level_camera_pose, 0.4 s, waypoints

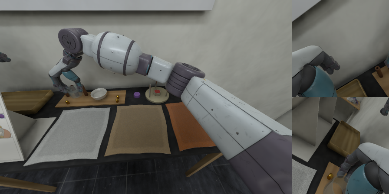R -384 311 405, -1 100 1, -100 -1 -1, 51, tips 22 20 153, 30 92 155, 5 92 154. L -597 152 346, 0 100 0, 9 0 -100, 119, tips 21 13 152, 30 -130 154, 6 -130 154. Base. Head -5 42. Camera 411, 0 67 74, 100 0 0
R404578351499600501400499499051t500500500i500500500m500500500 L351538336500600500509500400119t500500500i500500500m500500500 B500500500 E500500

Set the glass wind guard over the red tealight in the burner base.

R415569353500600501400500508037t501510499i500493499m500497500
